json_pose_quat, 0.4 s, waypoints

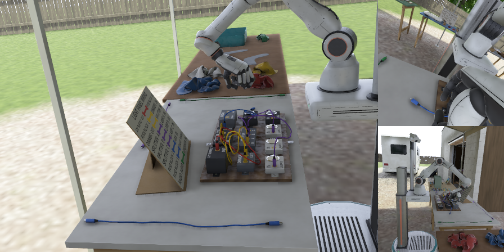R 478 -194 127, -5 -11 -99, -97 23 3, 10, tips 24 44 155, 25 90 156, 9 61 105, -14 57 94, -30 56 85. Base. Camera 318 1668 687, 21 -91 -36, -98 -18 -11
{"arm": {"position": [0.478, -0.194, 0.127], "rotation": [0.055, 0.619, -0.783, 0.027], "gripper": 0.010, "thumb": [0.024, 0.044, 0.155], "index": [0.025, 0.090, 0.156], "middle": [0.009, 0.061, 0.105], "ring": [-0.014, 0.057, 0.094], "little": [-0.030, 0.056, 0.085]}, "base": [0.000, 0.000, 0.000]}

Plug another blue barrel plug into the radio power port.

{"arm": {"position": [0.463, -0.235, 0.050], "rotation": [0.100, 0.547, -0.828, 0.066], "thumb": [0.024, 0.044, 0.154], "little": [-0.030, 0.056, 0.084]}}
